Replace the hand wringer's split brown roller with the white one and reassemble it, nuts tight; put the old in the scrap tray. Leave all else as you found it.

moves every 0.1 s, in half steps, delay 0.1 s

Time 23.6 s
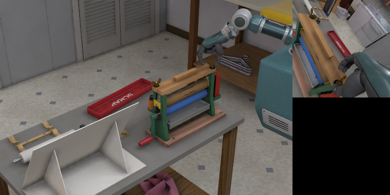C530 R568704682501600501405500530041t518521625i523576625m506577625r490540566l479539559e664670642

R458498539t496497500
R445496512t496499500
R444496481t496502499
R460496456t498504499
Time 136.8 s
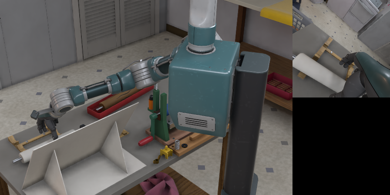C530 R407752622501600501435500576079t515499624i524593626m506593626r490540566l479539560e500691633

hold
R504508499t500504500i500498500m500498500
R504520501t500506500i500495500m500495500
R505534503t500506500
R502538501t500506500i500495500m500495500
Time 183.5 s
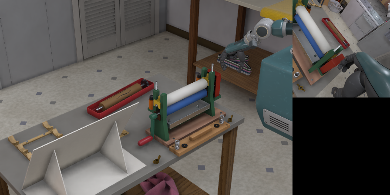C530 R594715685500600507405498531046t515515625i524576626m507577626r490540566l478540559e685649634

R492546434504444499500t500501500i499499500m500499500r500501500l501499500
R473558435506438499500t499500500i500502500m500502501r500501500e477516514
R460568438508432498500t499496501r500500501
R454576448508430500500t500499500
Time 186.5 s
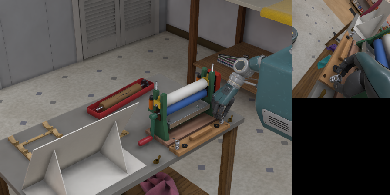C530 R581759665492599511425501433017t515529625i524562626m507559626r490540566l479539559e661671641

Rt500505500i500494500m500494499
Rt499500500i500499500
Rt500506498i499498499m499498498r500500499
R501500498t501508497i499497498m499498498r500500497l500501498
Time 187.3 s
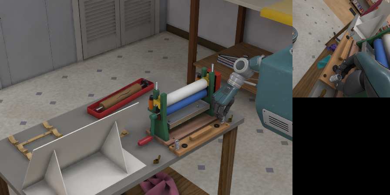C530 R582759665492599511425501433011t515531624i524559626m507555626r490540563l479539557e661671641

R500480498
R500456498r500501498l500501498
R497428497
R494404500
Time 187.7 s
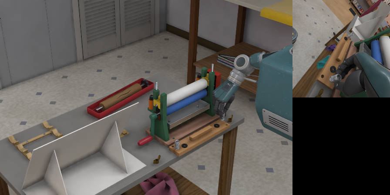C530 R581751665492599511425501434011t515531625i524559626m507555626r490541560l478540554e664667641

R489388505e515452509
R480382509
R469384514
R456390515
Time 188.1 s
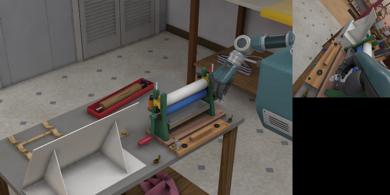C530 R578731667492599511425501434011t515531625i524559626m507555626r490541560l478540554e666660642

R447394518
R438402522
R431410528e433476521
R440426534
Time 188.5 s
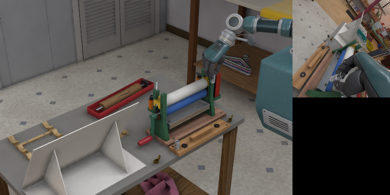C530 R565709673492599511425501434011t515531625i524559626m507555626r490541560l478540554e655654647

R461444541
R494470549
R524490554
R538506544
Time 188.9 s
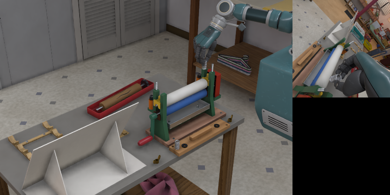C530 R561701681492599511425501434011t515531625i524559626m507555626r490541560l478540554e648652648

R532514527
R515514511502502500500
hold
hold
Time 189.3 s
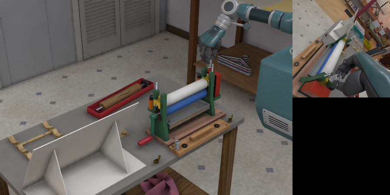C530 R567704687492599511425501434011t515531625i524559626m507555626r490541560l478540554e648653648

R501498496
hold
hold
hold
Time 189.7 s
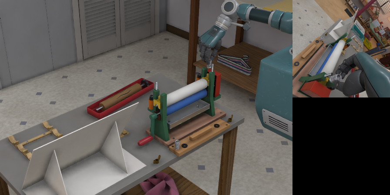C530 R567704687492599511425501434011t515531625i524559626m507555626r490541560l478540554e648653648

R499498494
hold
hold
hold
R501500498498496500500
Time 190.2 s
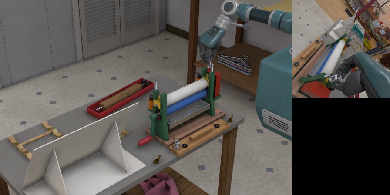C530 R567704687492599511425501434011t515531625i524559626m507555626r490541560l478540554e648653648

R500502498496492501500
R500506498494486501500
R498508499494484501500
R500522498496486499500
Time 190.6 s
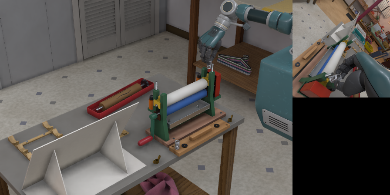C530 R567705687491599508429499429011t515531625i524559626m507555626r490541560l478540554e646654648

R499534496498490499500
R501540496e480512501
R499534496
R499528496
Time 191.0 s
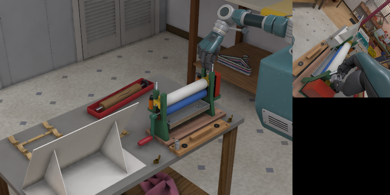C530 R567711687491599505434498425011t515531625i524559626m507555626r490541560l478540554e641656648

R501522496
R501512498
Ri499495498m499499499r500501499
hold
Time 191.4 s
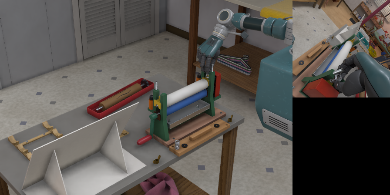C530 R566715687490599505434498425011t515531625i524559626m507556626r490541559l478540554e641658648

hold
hold
Rt501503499i500497499
R500498498t500499500i500499500m500499500
Ri500501500m500501500
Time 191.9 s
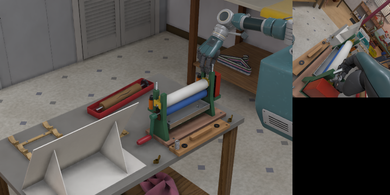C530 R566715687491599505434498425012t515532624i524560626m506557626r490542559l478540554e641658648

R501496498t500498500i500502500m500502500
R501486498t500498500i500502500m500502500
R501474498t500497500i500503500m500502500
R499452496t500493500i499508499m500511499r500500502l500500502
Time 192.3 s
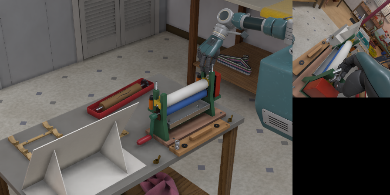C530 R567714687491599505433498425017t515529625i524563626m506560626r490542559l478540554e641658648

R497440495t500488500i499512499m500515499r500500503l500500503
R485444491500500502500i500512500m500514500r500500504l500500503
R471466485503502503500i500507500m500508500
R454492466503502503500l500500502e492496500
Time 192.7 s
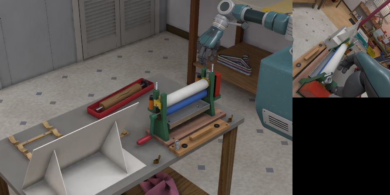C530 R565704687490599506433497426042t515518625i524575625m506575625r490542562l478540557e642654649

R446512443505502505500r500500502
R447530423508502506500
R454542408508504508500
R459548403508504508500r500499501l501499501
